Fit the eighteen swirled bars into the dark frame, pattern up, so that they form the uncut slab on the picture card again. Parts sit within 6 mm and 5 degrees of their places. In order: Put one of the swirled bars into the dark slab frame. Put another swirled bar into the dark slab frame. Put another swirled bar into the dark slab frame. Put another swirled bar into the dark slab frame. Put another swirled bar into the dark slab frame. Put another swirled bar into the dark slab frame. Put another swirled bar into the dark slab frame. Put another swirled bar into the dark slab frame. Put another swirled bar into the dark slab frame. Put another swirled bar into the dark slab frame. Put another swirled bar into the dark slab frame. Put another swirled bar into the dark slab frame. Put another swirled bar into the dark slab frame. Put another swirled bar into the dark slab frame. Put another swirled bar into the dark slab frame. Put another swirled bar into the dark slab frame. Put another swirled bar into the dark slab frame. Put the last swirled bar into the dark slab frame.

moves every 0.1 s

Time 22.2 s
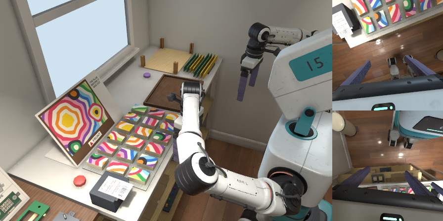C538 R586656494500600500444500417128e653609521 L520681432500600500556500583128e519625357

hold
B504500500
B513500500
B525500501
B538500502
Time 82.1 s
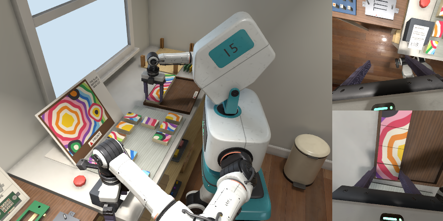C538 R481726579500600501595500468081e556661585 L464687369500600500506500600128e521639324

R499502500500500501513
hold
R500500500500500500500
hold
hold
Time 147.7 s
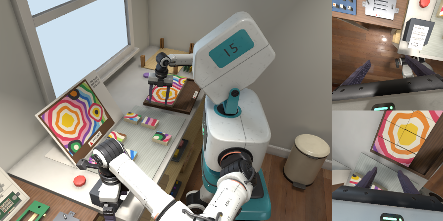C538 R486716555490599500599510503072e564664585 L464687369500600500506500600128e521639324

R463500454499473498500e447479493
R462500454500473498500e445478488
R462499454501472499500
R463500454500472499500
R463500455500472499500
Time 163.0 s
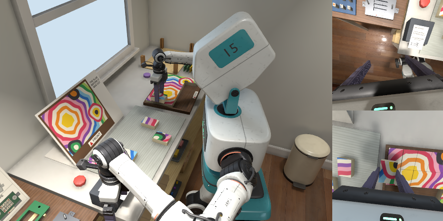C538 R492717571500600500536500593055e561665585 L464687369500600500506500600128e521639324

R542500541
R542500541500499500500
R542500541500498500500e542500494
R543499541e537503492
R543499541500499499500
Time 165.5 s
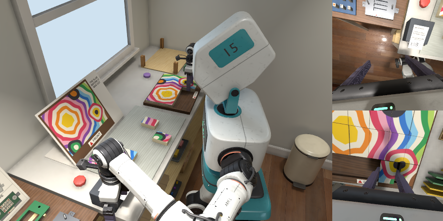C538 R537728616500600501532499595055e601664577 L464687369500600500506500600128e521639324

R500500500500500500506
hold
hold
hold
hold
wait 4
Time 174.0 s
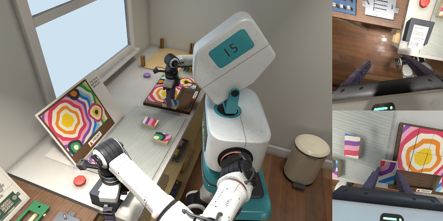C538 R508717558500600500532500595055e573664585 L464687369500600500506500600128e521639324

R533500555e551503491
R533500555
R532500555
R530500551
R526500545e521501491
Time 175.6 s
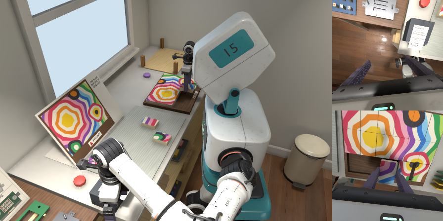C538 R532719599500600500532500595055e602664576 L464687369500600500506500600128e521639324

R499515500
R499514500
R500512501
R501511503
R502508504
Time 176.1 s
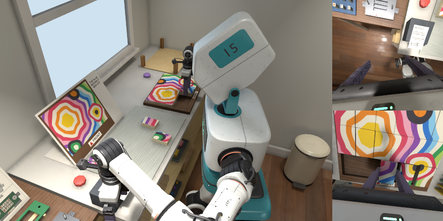C538 R532727600500600499531500595055e602664576 L464687369500600500506500600128e521639324

R501504505
R502502506
R502501506
hold
R500501501500500500510
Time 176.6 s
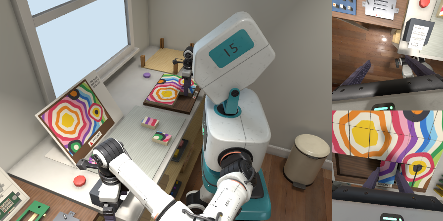C538 R532728603500600499531501595055e602664576 L464687369500600500506500600128e521639324

R500501500501500500506
hold
R500500500500500500500
hold
hold
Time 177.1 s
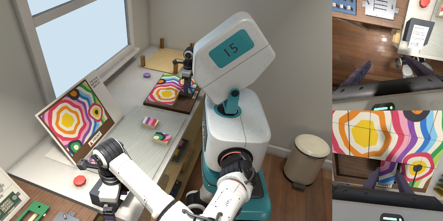C538 R532728603500600500531500595061e603664576 L464687369500600500506500600128e521639324

hold
hold
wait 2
R500495500e499504501
R500489499
R500482499
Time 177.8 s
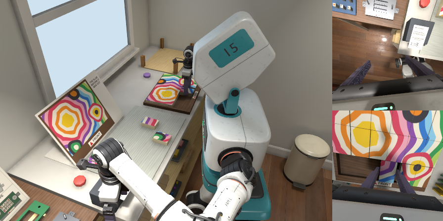C538 R532726602500600500531500595061e602665576 L464687369500600500506500600128e521639324

R499479499500499500500
R496481496500494500500
R493487491500488499500
R487493482500479499500
R481497474499471500511e489504506
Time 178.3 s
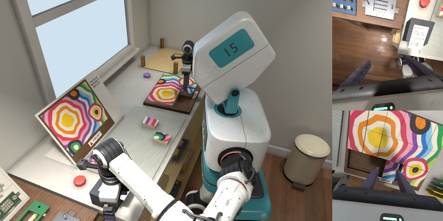C538 R529718598500600500513500599061e600664577 L464687369500600500506500600128e521639324

R478499468499464500500
R475500465500459500500
R474501464500457500500
R474501463499457500500
R474500463499458500500
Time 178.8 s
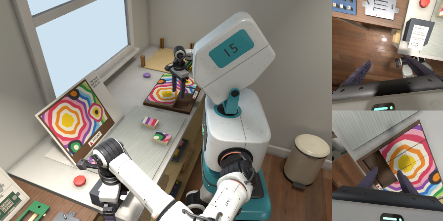C538 R516718579501600501440500580072e589664582 L464687369500600500506500600128e521639324

R474500464499458500500
R474500464500457500500
R474500464500457500500
R474500464499457500500
R474500463499457500500
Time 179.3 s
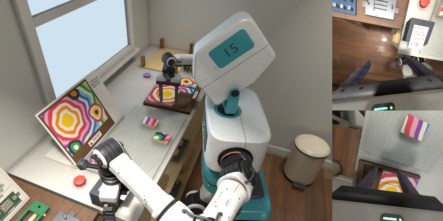C538 R502717559501600501401501511072e570664585 L464687369500600500506500600128e521639324

R474500463499458500500
R474500464499458501500e458500497
R474500464500457501500e459497495 Le500498500
R474500464500458500500
R476500467500462500500
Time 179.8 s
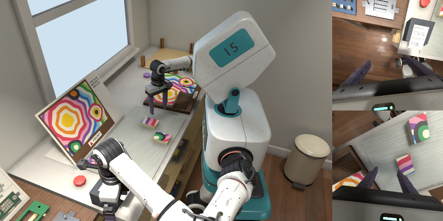C538 R488717538500600501424501435072e546664583 L464687369500600500506500600128e521639324

R479502470499467500500
R483503475499475501500
R486503481500483501500
R491504487500490500500
R494504492500495500500
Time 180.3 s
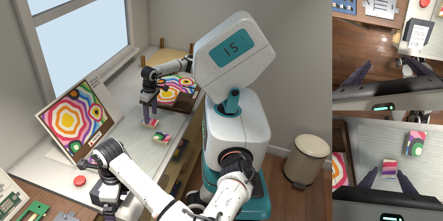C538 R479719526500600501458501409072e532665577 L464687369500600500506500600128e521639324

hold
hold
hold
hold
R500506500499501500500
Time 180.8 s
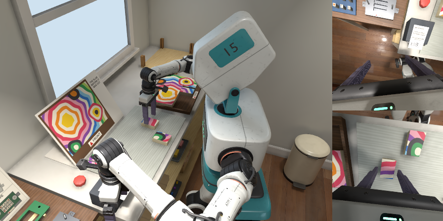C538 R478720525500600501459500409072e531666577 L464687369500600500506500600128e521639324

R500513499498501500500
R500517500
R500517500
R500513500
R500508500500500500460
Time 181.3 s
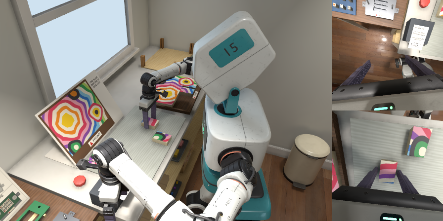C538 R478728525500600499458499409072e532668578 L464687369500600500506500600128e521639324

R500503500500500500460
R500501500500500500460
R500500500
hold
R500500500500500500460
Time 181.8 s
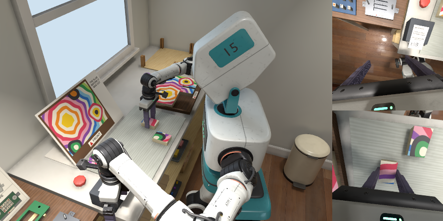C538 R478728525500600499458499409055e532669578 L464687369500600500506500600128e521639324

R500500500500500500490
R500500500500500500490
R500500500500500500490
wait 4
R500494500e499494500
R500487500
R501480501
R503477503500501500500
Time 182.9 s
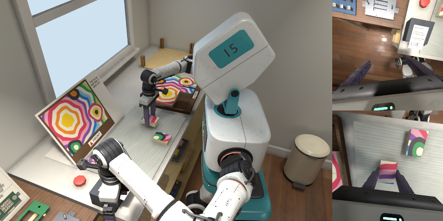C538 R479722525500600499458499409055e532666578 L464687369500600500506500600128e521639324

R506479508500505500500
R510485512500511500500
R515492518500521500500
R518497522500530499500
R521499525500536499500
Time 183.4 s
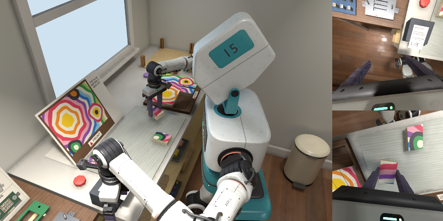C538 R486716535500600499428499431055e541664581 L464687369500600500506500600128e521639324

R522500527500540500500
R523500527500543500500
R523500527500543499500
R523500528500543499500
R523499528501543499500
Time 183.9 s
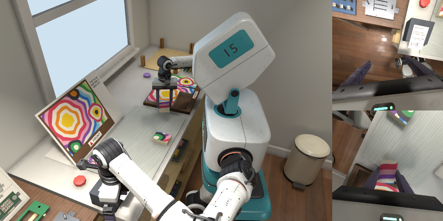C538 R498717550499600499400499505055e562665585 L464687369500600500506500600128e521639324

R523499527501543500500
R522500527500543500500
R522500528500543499500
R523499528500543499500e530501496
R523499527501543500500e531502494
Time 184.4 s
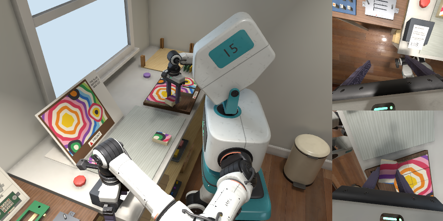C538 R511716565500600500436500577055e580664584 L464687369500600500506500600128e521639324

R523500527501543500500e530502493
R523500527500543500500e527501492
R522500527500542500500e525501491
R520500525500538500500e521500492
R518500523500533499500e518500493
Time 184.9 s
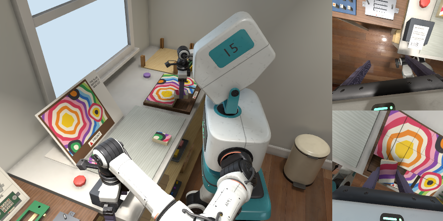C538 R522717580500600499508501600055e595665579 L464687369500600500506500600128e521639324

R515501519501525499500
R513502514501517500500
R509502510500510500500
R505501506500504500500
hold
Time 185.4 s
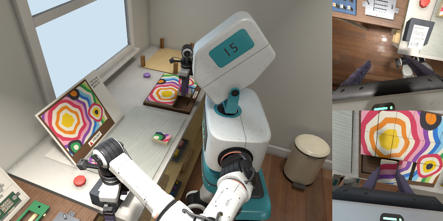C538 R528718586500600500531500595055e601665577 L464687369500600500506500600128e521639324

R500500500
R500500500500500500500
hold
R500501500
R499507499
R499513499500501500500
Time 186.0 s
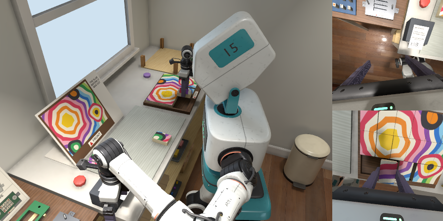C538 R527720586500600500532500595055e601665577 L464687369500600500506500600128e521639324

R499515500
R499514501
R500513502
R500511502
R501507504e500503500
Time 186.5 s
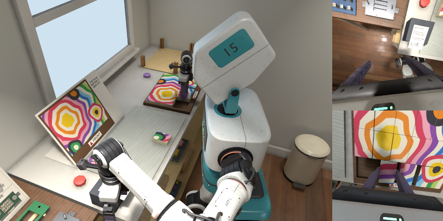C538 R527727586500600500532500595055e601664577 L464687369500600500506500600128e521639324

R502504506
R503502506
R502501506
R501500504
R500501501500500500510
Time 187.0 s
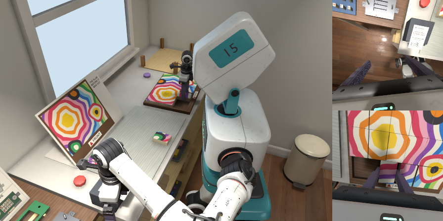C538 R528728589500600500532500595055e602665576 L464687369500600500506500600128e521639324

R500501500500500500506
hold
hold
hold
hold
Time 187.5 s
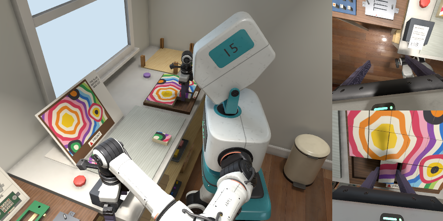C538 R528728589500600500532500595061e602665576 L464687369500600500506500600128e521639324

hold
hold
R500495500
R500489499
R500482499
R499478499500499500500
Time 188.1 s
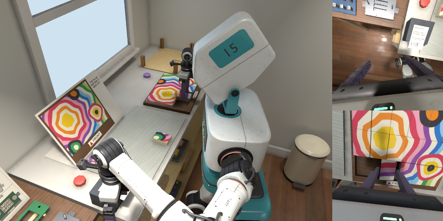C538 R528723589500600500532500595061e602664576 L464687369500600500506500600128e521639324

R495481494500496500500
R490487487500491499500
R481493476500484499500e480503510
R472497466500477499511
R466499459500472499500
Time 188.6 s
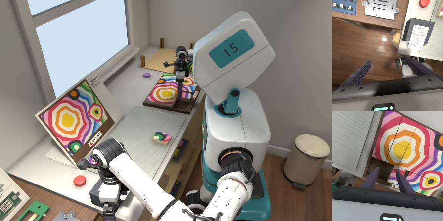C538 R518717577501600501503499600061e593665580 L464687369500600500506500600128e521639324

R463500454499469499500
R462500452499467500500
R461500452500467500500
R462500452500467500500
R462500452499467500500
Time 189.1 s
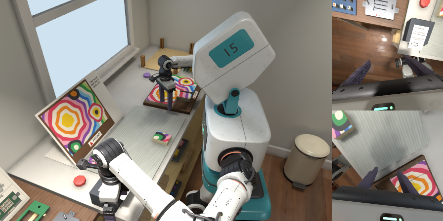C538 R498717550502600502444500583072e564665585 L464687369500600500506500600128e521639324

R462500453499467500500
R461500453500467500500e437499487 Le500500500
R461500453500467500500e439497481
R461500453500468500500e442498476
R461500452500468500500e445498471
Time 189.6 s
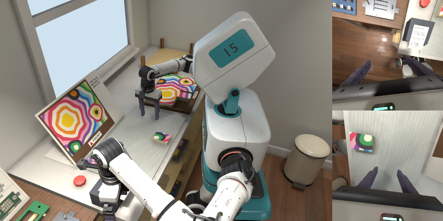C538 R477717524502600503406501534072e529664576 L464687369500600500506500600128e521639324

R461500452500467501500
R461500452500467501500
R461500453500467501500
R461500453500467501500
R461500453500467501500
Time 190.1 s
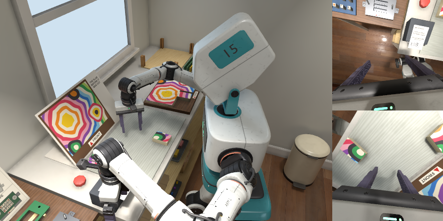C538 R456717497500600504404501471072e504663555 L464687369500600500506500600128e521639324

R461500452500467501500
R460500452500468502500
R460500453500468502500
R460500454500468502500
R463501457500470502500
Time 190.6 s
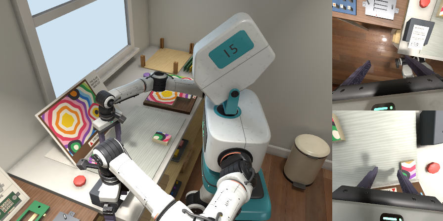C538 R435717471497600504438501421072e490661524 L464687369500600500506500600128e521639324

R467502461500474502500
R472503468500481502500
R477503475500487502500
R484503484500493502500
R489503491500497501500
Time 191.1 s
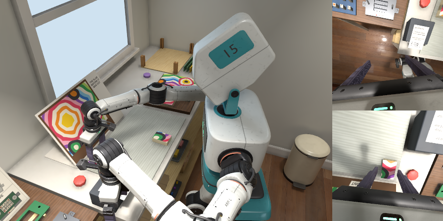C538 R424719456495600503463501407072e489660497 L464687369500600500506500600128e521639324

hold
R498500500499500501500
R499500501
hold
R499501500
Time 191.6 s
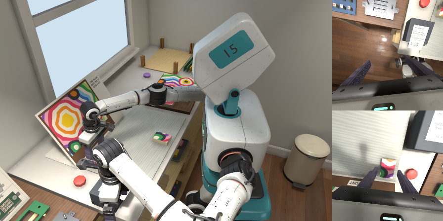C538 R423719456494600502463500407072e489660495 L464687369500600500506500600128e521639324

R499506500
R500513501
R500517501500501500500
R500518500
R500514500
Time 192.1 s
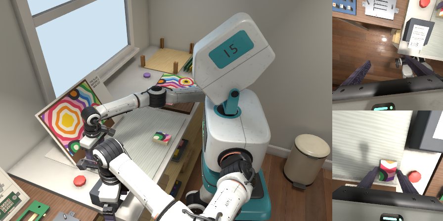C538 R422727456494600502462500407072e489663496 L464687369500600500506500600128e521639324

R500508500500500500460
R500503500500500500460
R500501500500500500460
hold
R500500500500500500460
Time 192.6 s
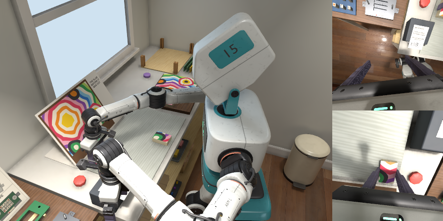C538 R422728456494600502462500407055e489665496 L464687369500600500506500600128e521639324

R500500500500500500490
R500500500500500500490
R500500500500500500490
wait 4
R500494500
R500487500
R502480502
R505477505
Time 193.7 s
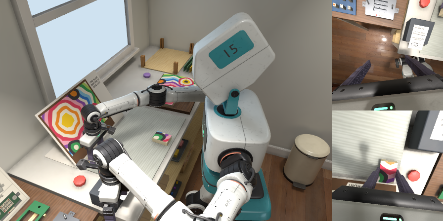C538 R423722456494600502462500407055e489662497 L464687369500600500506500600128e521639324

R511479513500505500500
R519485522500511500500
R527492532500519499500
R534496539500527499500
R540499545500534499500
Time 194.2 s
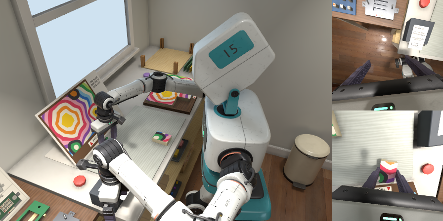C538 R436716472494600504434499425055e489660521 L464687369500600500506500600128e521639324

R543500548500538499500
R544501549499539498500
R543501549499540498500
R543500549500540498500e531493550
R544500549501540499500e535491547
